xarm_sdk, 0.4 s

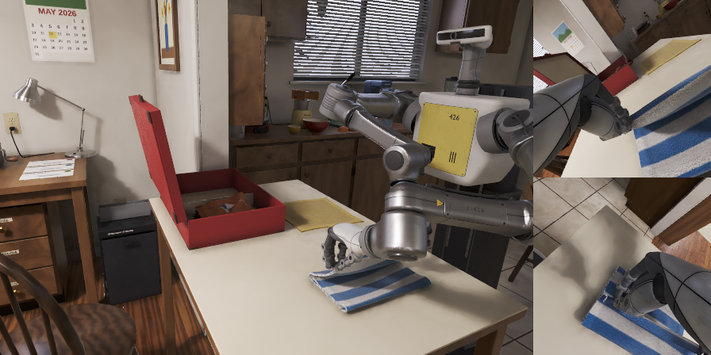R 459 227 82, 3 -37 -93, -10 92 -37, 0, tips 18 44 134, 25 58 134, 6 58 135, -11 54 132. L 679 259 90, 4 -36 -93, -10 93 -37, 0, tips 17 -44 134, 24 -51 135, 7 -58 137, -11 -52 132. Base. Camera 1116 864 522, -36 -88 -30, -93 37 3
right.set_servo_cartesian([459.1, 226.8, 81.7, -158.4, -0.3, -174.1])
right.set_gripper_position(0)
right.move_thumb(17.5, 44.5, 134.3)
right.move_index(24.6, 58.2, 133.9)
right.move_middle(5.9, 57.6, 135.0)
right.move_ring(-11.3, 54.0, 131.6)
left.set_servo_cartesian([678.8, 259.0, 90.3, -158.5, 0.2, -173.9])
left.set_gripper_position(0)
left.move_thumb(17.4, -43.6, 134.4)
left.move_index(24.4, -51.3, 134.7)
left.move_middle(6.8, -58.4, 136.9)
left.move_ring(-11.2, -51.7, 131.6)
base.move(0.0, 0.0, 0.0)

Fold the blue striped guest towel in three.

right.set_servo_cartesian([457.6, 252.6, 61.7, -154.9, -0.2, -174.1])
right.move_thumb(21.0, 75.0, 118.9)
right.move_index(22.3, 46.1, 128.6)
right.move_middle(6.4, 48.4, 130.6)
right.move_ring(-11.3, 54.6, 131.7)
left.set_servo_cartesian([677.0, 286.8, 65.6, -154.9, 0.0, -173.9])
left.move_thumb(21.4, -74.4, 119.3)
left.move_index(20.0, -35.4, 127.0)
left.move_middle(5.8, -44.4, 129.9)
left.move_ring(-11.2, -52.1, 131.6)
base.move(0.2, 0.0, 0.0)
